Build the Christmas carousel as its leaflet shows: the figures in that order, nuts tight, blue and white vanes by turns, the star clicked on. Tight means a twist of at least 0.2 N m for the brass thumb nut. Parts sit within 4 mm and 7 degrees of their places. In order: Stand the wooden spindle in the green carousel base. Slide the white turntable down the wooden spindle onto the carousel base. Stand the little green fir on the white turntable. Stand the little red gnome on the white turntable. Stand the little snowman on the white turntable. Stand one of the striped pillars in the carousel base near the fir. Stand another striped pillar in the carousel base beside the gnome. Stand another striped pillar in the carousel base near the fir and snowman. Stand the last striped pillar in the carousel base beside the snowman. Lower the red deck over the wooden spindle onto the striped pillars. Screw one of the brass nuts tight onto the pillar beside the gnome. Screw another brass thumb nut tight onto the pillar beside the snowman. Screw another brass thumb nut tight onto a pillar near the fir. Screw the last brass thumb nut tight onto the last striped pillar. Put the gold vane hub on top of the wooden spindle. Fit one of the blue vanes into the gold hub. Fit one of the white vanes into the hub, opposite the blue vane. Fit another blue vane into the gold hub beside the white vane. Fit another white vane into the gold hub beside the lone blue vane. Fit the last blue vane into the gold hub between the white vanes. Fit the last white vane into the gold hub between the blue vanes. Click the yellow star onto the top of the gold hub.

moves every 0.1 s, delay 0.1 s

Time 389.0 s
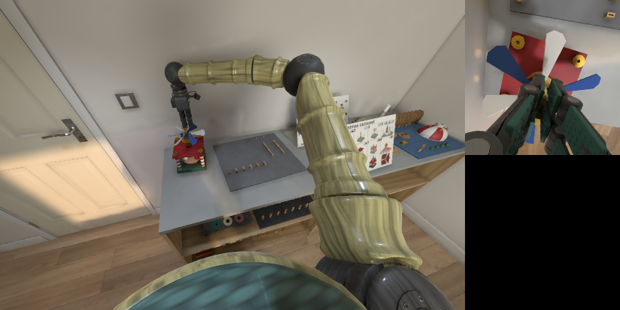C542 R446604418500600500518500402008e557537372 E479542

hold
R498502499
R496505498501499500500
R496506498
R498505499501500500500
R500504500
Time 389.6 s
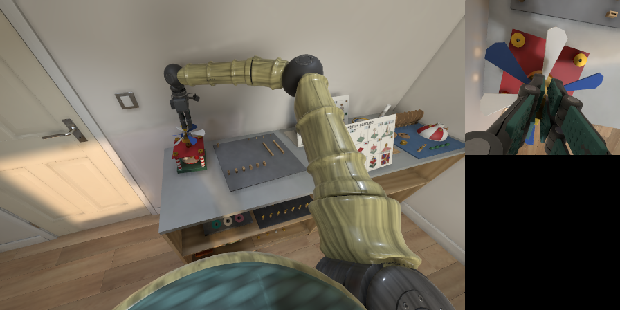C542 R445605417500600501519501402008e556537372 E479542

R501504500
hold
hold
hold
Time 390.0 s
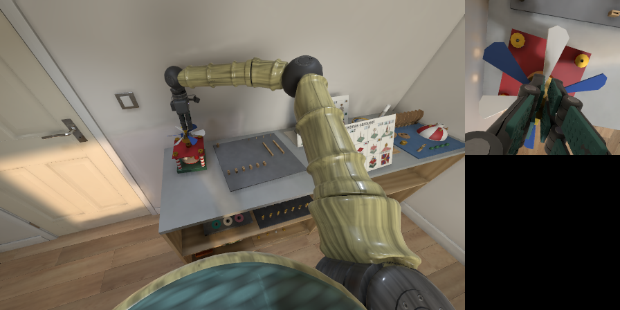C542 R445607417499600501519502402008e556538372 E479542

hold
hold
R499503500
R499505500
R500507499
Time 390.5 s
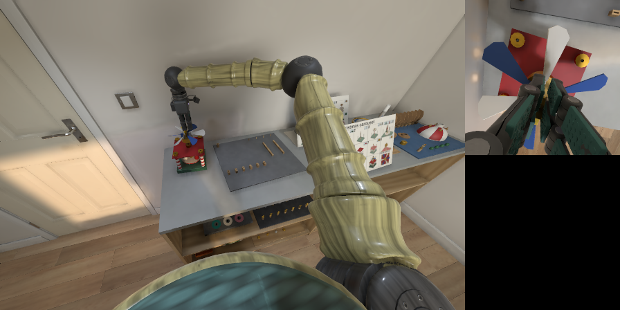C542 R444608417500600501519501402008e556538372 E479542

R500508499
R500510500
R500512501
hold
